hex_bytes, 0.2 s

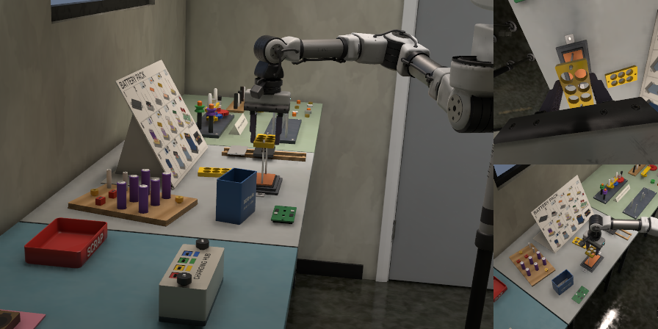R 64 418 1697, -1 100 0, -99 -1 13, 50. Base. Camera 548, 1 28 96, 100 -4 0

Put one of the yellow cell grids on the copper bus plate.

7FE7FE935800800800A13800800800
